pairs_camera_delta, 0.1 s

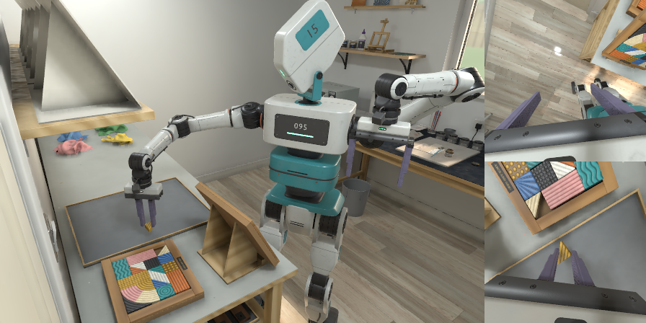R -363 236 1257, 0 91 41, -99 -4 9, 31. L 380 43 942, -1 91 41, -90 -19 40, 128. Base. Camera 804, 1 -91 -41

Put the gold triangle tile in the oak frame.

R: position x=+27 y=+20 z=-44 rotation rx=-0.2 ry=+3.5 rz=+2.1 grip=-10 | L: position x=+0 y=+0 z=+0 rotation rx=+0.0 ry=+0.0 rz=+0.0 | base forward=+0 left=+0 turn_left=+0.0
